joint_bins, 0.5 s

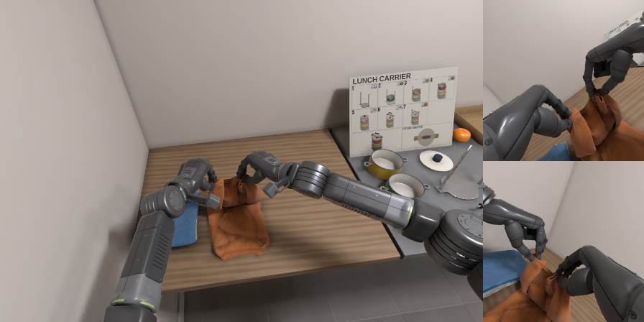R joints 90 10 -78 57 48 -33 52, 749 57 179, 36 42 -83, 87 18 47, 0, tips 16 43 123, 24 55 126, 6 52 125, -10 43 56, -22 42 51. L joints 95 29 -86 50 115 -30 -21, 771 146 180, 34 -37 -87, -78 40 -47, 0, tips 15 -35 125, 23 -49 125, 9 -51 126, -11 -43 56, -22 -42 51. Torso joints 221. Base. Camera 234 210 764, 69 -20 -69, -32 -95 -4

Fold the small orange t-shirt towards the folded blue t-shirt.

121 123 134 113 103 155 133 1 128 128 128 128 128 128 128 128 128 128 128 128 128 128 128 113 117 158 108 141 136 85 0 128 128 128 128 128 128 128 128 128 128 128 128 128 128 128 128 128 128 128
